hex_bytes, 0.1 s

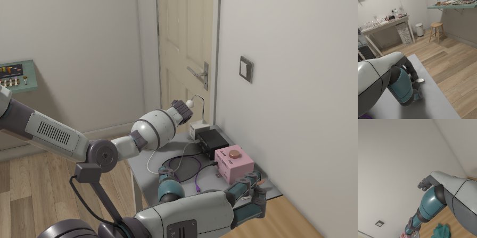R 42 382 452, 21 26 94, 98 -2 -21, 119, tips 21 -14 152, 30 130 154, 6 130 155. L -128 996 1416, -4 96 29, 97 -3 25, 0, tips 24 -43 132, 28 -71 135, 8 -54 84. Base. Camera 994, -1 51 86, 100 1 0

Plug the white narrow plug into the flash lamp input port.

800800800800800800000800800800800800800800800800800800800800800800FFF80080080080080080080D8037E2800800800
